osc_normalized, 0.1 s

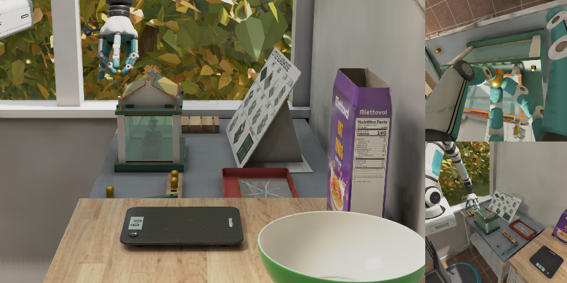R 400 199 230, 3 -35 -94, 90 41 -12, 13, tips 0 -14 145, 89 -29 145, 8 12 146, -8 12 146, -89 -29 145. Base. Camera 809 -1714 594, -7 96 -28, 100 8 1

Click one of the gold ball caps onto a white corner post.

[0.033, 0.074, -0.036, 0.000, 0.000, 0.000, 1.00, 0.000, 0.000, 0.000, 0.000, 0.000, 0.000, 0.000, 0.000, 0.000, 0.000, 0.000, 0.000, 0.000, 0.000, 0.000, 0.000, 0.000, 0.000]
